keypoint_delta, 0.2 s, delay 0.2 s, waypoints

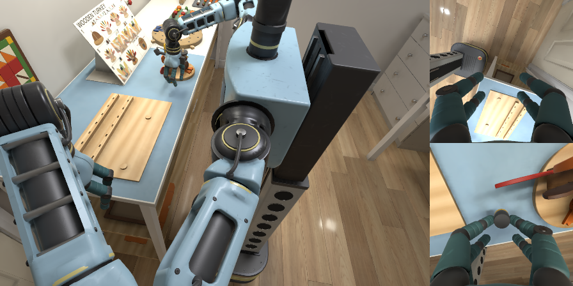R -133 623 911, 0 100 0, 36 0 93, 20, tips 19 -17 131, 19 19 132, -19 27 131, -19 -28 131. L -219 430 211, 0 100 0, -98 0 -21, 58, tips 19 37 131, 19 -37 131, -19 -37 131, -19 36 131. Base. Camera 1468, 6 75 65, 100 -8 0

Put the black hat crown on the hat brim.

R514455549507499511493499487t500510497i500484495m500500500r500501499 L500500500496500499505500501t500500500i500500500m500500500r500500500 B500500500
